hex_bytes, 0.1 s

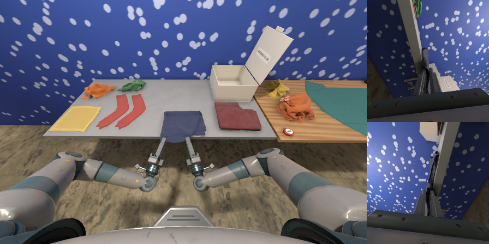R 27 658 423, -26 -8 96, 1 100 9, 13. L -120 659 421, 26 -9 96, -1 -100 -9, 11. Base. Head 0 49. Camera 670, 0 75 66, 100 0 0

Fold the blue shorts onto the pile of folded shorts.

80282C805800800800F217FE7E07FA800800800F55800800800800800
